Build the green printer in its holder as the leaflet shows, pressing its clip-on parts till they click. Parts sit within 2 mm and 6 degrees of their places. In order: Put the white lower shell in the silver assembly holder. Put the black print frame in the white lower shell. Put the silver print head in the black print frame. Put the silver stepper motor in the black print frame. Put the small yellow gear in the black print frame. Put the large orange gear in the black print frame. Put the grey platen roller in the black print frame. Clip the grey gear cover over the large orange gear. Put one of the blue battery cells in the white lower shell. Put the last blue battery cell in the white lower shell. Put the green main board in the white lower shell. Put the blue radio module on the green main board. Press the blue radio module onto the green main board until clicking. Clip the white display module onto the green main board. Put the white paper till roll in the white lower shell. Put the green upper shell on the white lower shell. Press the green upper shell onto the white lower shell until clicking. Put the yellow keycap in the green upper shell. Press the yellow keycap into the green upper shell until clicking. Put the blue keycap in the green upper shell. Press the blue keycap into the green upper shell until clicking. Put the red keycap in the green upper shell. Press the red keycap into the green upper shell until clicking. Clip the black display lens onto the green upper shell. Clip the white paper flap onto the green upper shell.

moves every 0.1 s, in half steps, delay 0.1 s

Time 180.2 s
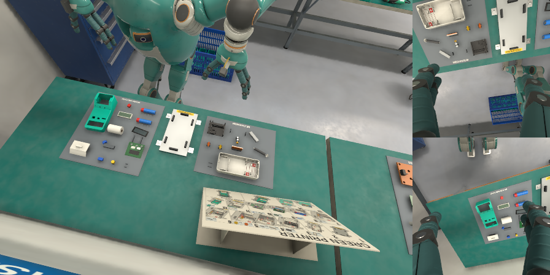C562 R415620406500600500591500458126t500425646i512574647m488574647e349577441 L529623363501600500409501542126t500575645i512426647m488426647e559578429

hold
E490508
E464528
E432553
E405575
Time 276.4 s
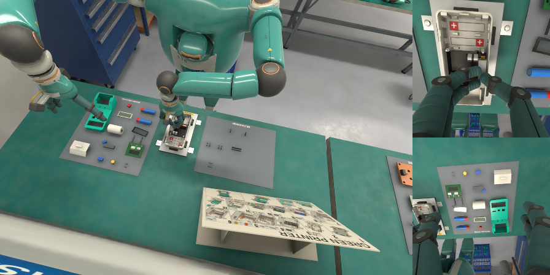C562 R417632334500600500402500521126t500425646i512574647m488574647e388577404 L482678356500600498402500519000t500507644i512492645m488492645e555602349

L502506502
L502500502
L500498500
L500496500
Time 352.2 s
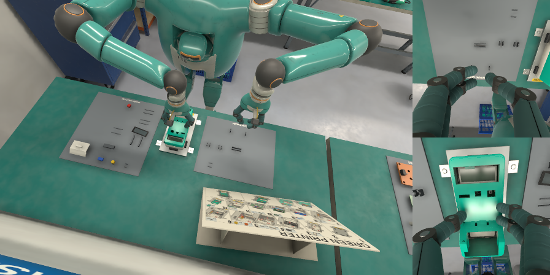C562 R489673353499600499402499520047t500468645i512532646m488532646e422591377 L551648343500600500402500519012t500515646i512486647m488486647e618584375

R498526500502500500500
R498528500m500500501
R498532500t500498501i500500501
R498534500
R498536500m500500502
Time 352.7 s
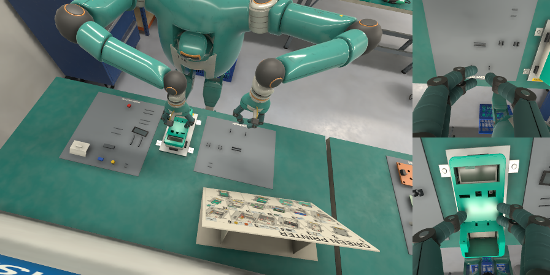C562 R489673353499600499402499520047t500468645i512533646m488533646e422591377 L551648343500600500402500519012t500515646i512486647m488486647e618584375

Rt500497502i500499502
R498538500m500499502
Rt500496502
R496532501t500495502
R496522501i500498502m500498502
R498512500t500495502
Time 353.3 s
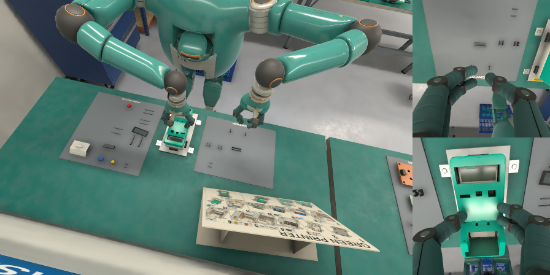C562 R489673353499600499402499520047t500468645i512532646m488532646e422591377 L551649343500600500402500519012t500515646i512486647m488486647e618584375

R498504500t500495501
R500496500t500493501i500502501m500502501e500490502
R500488500t500493500m500503500
R500480500t500499499i500503499
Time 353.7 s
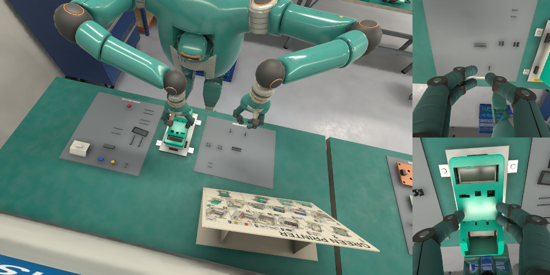C562 R489672353499600500402499520052t500463647i512532648m488532648e422590377 L551648343500600500402500519012t500515646i512486647m488486647e618584375

R500476500t500503499m500502499
R500482500i500501499m500501499
R500492500
hold
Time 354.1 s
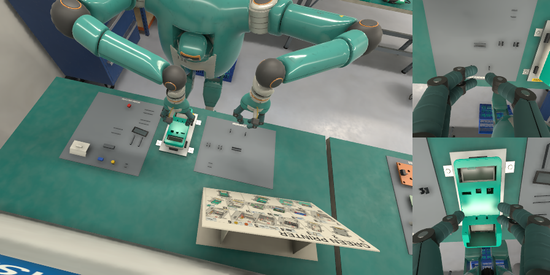C562 R489668353499600500402499520053t500464646i512534647m488534647e421587378 L551648343500600500402500519012t500515646i512486647m488486647e618584375

hold
hold
R491490494t500509500i500491500m500491500
R477478486t500512500i500488500m500488500
R456482472t500513500i500487500m500488500
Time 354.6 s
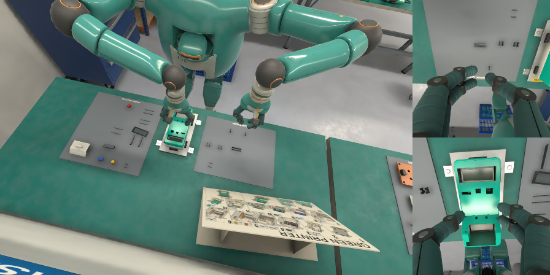C562 R488667352499600500402499520049t500466646i512533647m488533647e421587379 L551648343500600500402500519012t500515646i512486647m488486647e618584375

R434494458500500502500t500512500i500488500m500488500
R418502447t500504499i500497499m500497499
R408506441500500502500t500503500i500497500m500497500
R404516440501500504500t500503499i500498499m500498499
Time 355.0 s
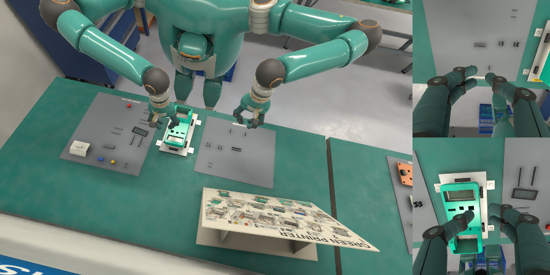C562 R475664344499600500402499520021t500481646i512519647m488519647e413587382 L551648343500600500402500519012t500515646i512486647m488486647e618584375

R406526441t500506498i500495499m500495499
R408534441500500502500t500501500i500499500m500499500
R409538443500500502500t500503500i500498500m500498500
R414538446t500499501i500500501m500500501e494524499
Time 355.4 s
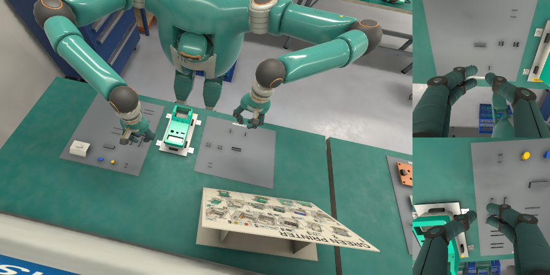C562 R454669330497600501402497520015t500484644i512516646m488516646e406592384 L551648343500600500402500519012t500515646i512486647m488486647e618584375

R418536449499500504500t500502500i500498500m500498500
R430530457t500498500i500500501m500500501
R444526464i500501500
R458522472i500501500
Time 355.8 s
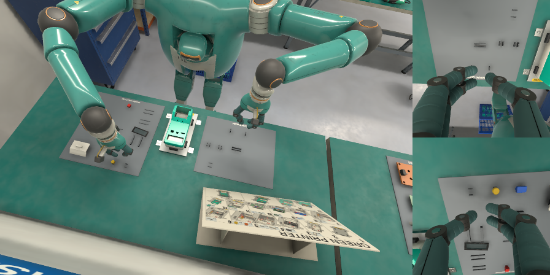C562 R436677319495600501402495520014t500485645i512515647m488516646e406598384 L551648343500600500402500519012t500515646i512486647m488486647e618584375

R472516481500500502500
R486508491
hold
hold
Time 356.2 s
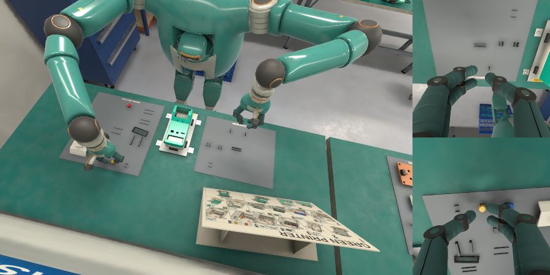C562 R429680315495600501402495520016t500483645i512516647m488516647e407602383 L551648343500600500402500519012t500515646i512486647m488486647e618584375

R500500500
R500502500
R502514500
R502524500
R500526500
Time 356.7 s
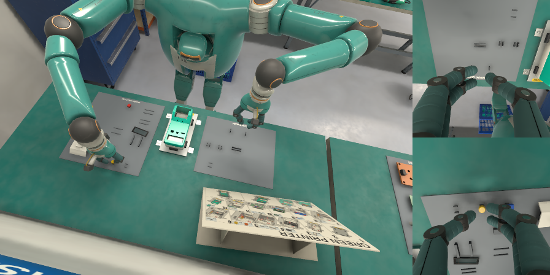C562 R429681315494600501402494520016t500483645i512516647m488516647e407602383 L551648343500600500402500519012t500515646i512486647m488486647e618584375

R500518500498500500500t500503501i500496500m500494500
R500510500t500504501i500495500
R500504500t500504500i500495500m500493499
Rt500506500i500495500m500493499
